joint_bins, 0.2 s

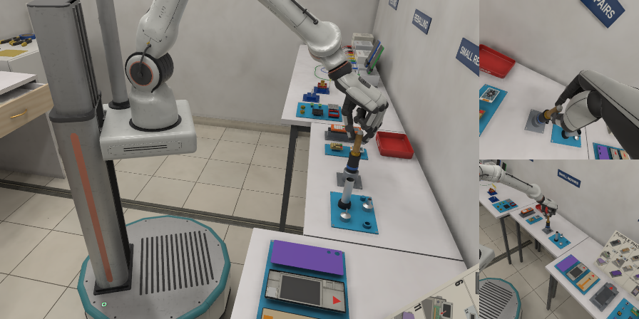R joints 25 19 107 -30 21 27, 646 -281 163, 2 -1 -100, 80 -60 2, 6, tips 21 47 176, 22 86 178, 9 64 89, -14 61 80, -31 59 73. Torso joints 517. Camera 97 -1083 621, 20 83 -52, 98 -21 3

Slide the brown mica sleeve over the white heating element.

128 128 128 128 128 128 18 128 125 128 127 131 128 128 128 128 128 128 128 128 128 128 128
